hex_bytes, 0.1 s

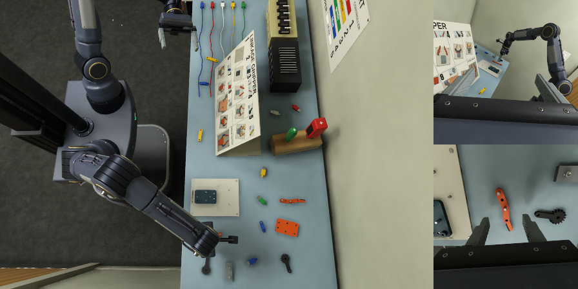R -40 1067 -32, 0 100 0, 9 0 -100, 59. L -138 832 627, 19 7 -98, -91 -37 -20, 110. Base. Camera 1917, -1 96 30, 100 1 0

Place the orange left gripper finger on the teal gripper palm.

7FD80184780080980075B800800800800800800000800800800
